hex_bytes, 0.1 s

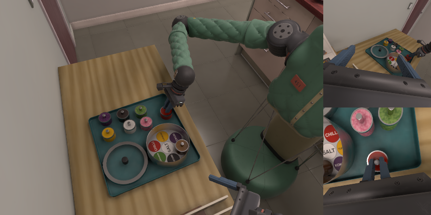R 20 888 614, -34 93 -15, -39 0 92, 14. L 107 610 139, -82 33 46, 50 3 87, 110. Camera 950, 0 82 57, 100 1 0

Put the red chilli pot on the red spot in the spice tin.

8567DB77B8067FD7F3F0B800800800800800800000
